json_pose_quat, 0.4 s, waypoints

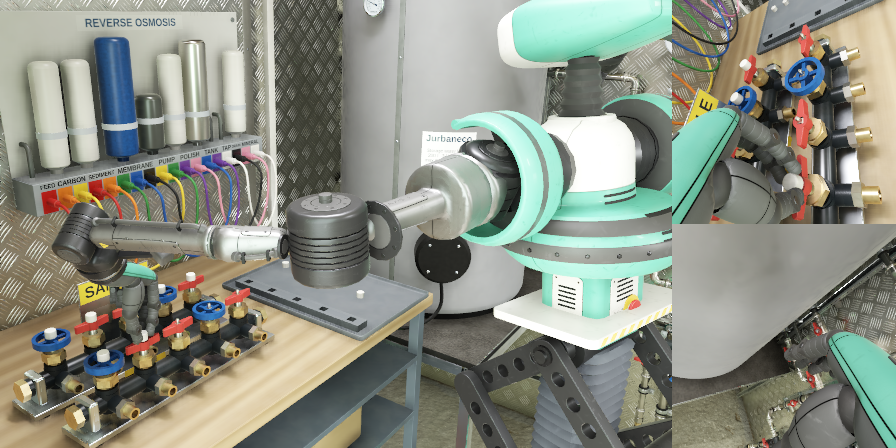R 264 -355 400, -1 0 -100, 88 -48 -1, 96, tips 15 -12 123, 21 106 124, 4 106 125, -13 107 122, -28 104 102. L 332 643 126, 0 0 -100, -71 71 0, 9, tips 15 -31 124, 23 -56 125, 7 -55 125, -10 -43 56, -22 -42 51. Base. Camera -539 911 597, 76 -56 -32, -59 -81 1
{"right": {"position": [0.264, -0.355, 0.400], "rotation": [0.005, -0.859, -0.512, 0.004], "gripper": 0.096, "thumb": [0.015, -0.012, 0.123], "index": [0.021, 0.106, 0.124], "middle": [0.004, 0.106, 0.125], "ring": [-0.013, 0.107, 0.122], "little": [-0.028, 0.104, 0.102]}, "left": {"position": [0.332, 0.643, 0.126], "rotation": [0.000, -0.383, 0.924, -0.001], "gripper": 0.009, "thumb": [0.015, -0.031, 0.124], "index": [0.023, -0.056, 0.125], "middle": [0.007, -0.055, 0.125], "ring": [-0.010, -0.043, 0.056], "little": [-0.022, -0.042, 0.051]}, "base": [0.000, 0.000, 0.000]}

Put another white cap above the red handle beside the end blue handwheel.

{"left": {"position": [0.333, 0.643, 0.125], "rotation": [-0.001, -0.383, 0.924, -0.001], "gripper": 0.008, "thumb": [0.015, -0.030, 0.124], "index": [0.024, -0.056, 0.125], "little": [-0.021, -0.041, 0.051]}}
